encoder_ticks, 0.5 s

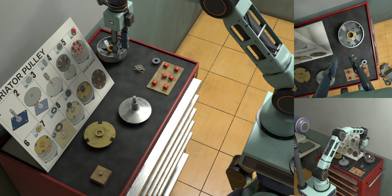R joints -3 40 -10 70 7 71 -7, 626 -24 132, 0 1 -100, 0 -100 -1, 45. Torso joints 428. Base. Camera 89 809 1085, 29 -55 -78, -89 -46 0
2013,2504,1938,2841,2130,2856,1971,45,428,0,0,2048

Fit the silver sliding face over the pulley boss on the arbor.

2092,2722,1946,2475,2142,2996,1940,45,428,0,0,2048
